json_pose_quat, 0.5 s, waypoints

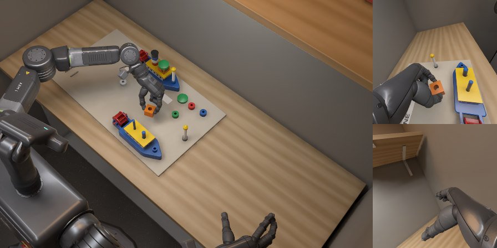R 328 -473 404, 86 38 -34, 49 -80 34, 96, tips 15 -12 123, 21 106 124, 4 106 125, -13 107 122, -28 104 102. L 534 80 102, -33 -14 -93, -40 92 0, 18, tips 15 -23 124, 16 -66 126, 6 -45 63, -10 -43 56, -22 -42 51. Base. Camera -60 -574 1405, 41 33 -85, 67 -74 3
{"right": {"position": [0.328, -0.473, 0.404], "rotation": [0.014, -0.754, -0.315, -0.576], "gripper": 0.096, "thumb": [0.015, -0.012, 0.123], "index": [0.021, 0.106, 0.124], "middle": [0.004, 0.106, 0.125], "ring": [-0.013, 0.107, 0.122], "little": [-0.028, 0.104, 0.102]}, "left": {"position": [0.534, 0.080, 0.102], "rotation": [0.180, 0.203, -0.962, 0.036], "gripper": 0.018, "thumb": [0.015, -0.023, 0.124], "index": [0.016, -0.066, 0.126], "middle": [0.006, -0.045, 0.063], "ring": [-0.010, -0.043, 0.056], "little": [-0.022, -0.042, 0.051]}, "base": [0.000, 0.000, 0.000]}

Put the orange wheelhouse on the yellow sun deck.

{"right": {"rotation": [0.014, -0.754, -0.315, -0.577]}, "left": {"position": [0.504, 0.062, 0.120], "rotation": [0.183, -0.116, -0.976, -0.023], "gripper": 0.003, "thumb": [0.016, -0.038, 0.120], "index": [0.017, -0.052, 0.122], "ring": [-0.010, -0.044, 0.055], "little": [-0.021, -0.042, 0.051]}}
